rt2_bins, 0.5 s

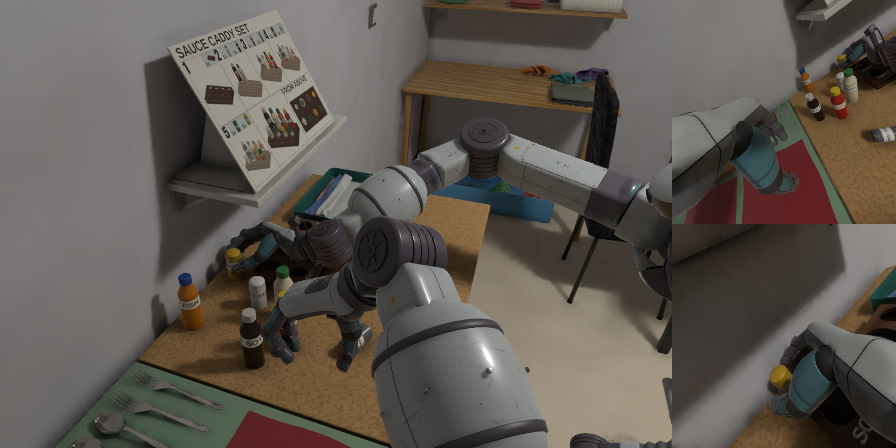R 1058 -35 54, 72 52 -46, 58 -81 0, 58, tips 21 19 153, 30 97 154, 6 97 154. L 698 314 212, 0 0 -100, -100 -1 0, 61, tips 21 -17 153, 30 -99 155, 6 -99 155. Base. Camera 487 792 768, 30 -79 -53, -94 -35 0

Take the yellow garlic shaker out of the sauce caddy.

0 128 128 127 128 128 128 152 128 132 128 127 124 128 128 125 128 128 128 128 128 128 128 123 128 128 128 128 128 128 128 128 128 128 128 128
